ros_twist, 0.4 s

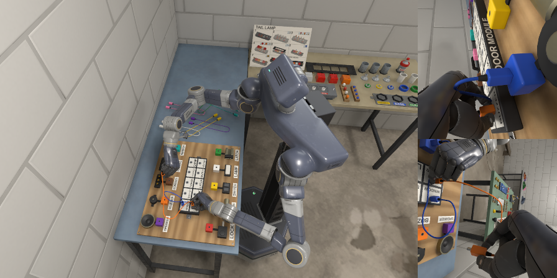R 554 -37 237, 66 18 -72, -33 94 -6, 2, tips 15 34 124, 16 57 125, 7 45 63, -10 43 56, -22 42 51. L 451 69 50, 74 -13 -66, 11 99 -7, 0, tips 12 -40 122, 15 -63 126, 6 -45 62, -10 -43 56, -22 -42 51. Base. Camera 535 610 1289, -18 -59 -79, -96 29 0

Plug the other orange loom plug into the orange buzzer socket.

right_twist: {linear: {x: 0.001, y: 0.002, z: -0.001}, angular: {x: 0.00, y: 0.00, z: 0.00}}
right_gripper: {position: 0.000}
right_thumb: {thumb_x: 0.000, thumb_y: 0.000, thumb_z: 0.000}
right_index: {index_x: 0.000, index_y: 0.000, index_z: 0.000}
right_middle: {middle_x: 0.000, middle_y: 0.000, middle_z: 0.000}
right_ring: {ring_x: 0.000, ring_y: 0.000, ring_z: 0.000}
right_little: {little_x: 0.000, little_y: 0.000, little_z: 0.000}
left_twist: {linear: {x: -0.004, y: -0.020, z: 0.024}, angular: {x: 0.00, y: 0.00, z: 0.00}}
left_gripper: {position: 0.000}
left_thumb: {thumb_x: 0.000, thumb_y: 0.000, thumb_z: 0.000}
left_index: {index_x: 0.000, index_y: 0.000, index_z: 0.000}
left_middle: {middle_x: 0.000, middle_y: 0.000, middle_z: 0.000}
left_ring: {ring_x: 0.000, ring_y: 0.000, ring_z: 0.000}
left_little: {little_x: 0.000, little_y: 0.000, little_z: 0.000}
cmd_vel: {linear: {x: 0.000, y: 0.000}, angular: {z: 0.000}}
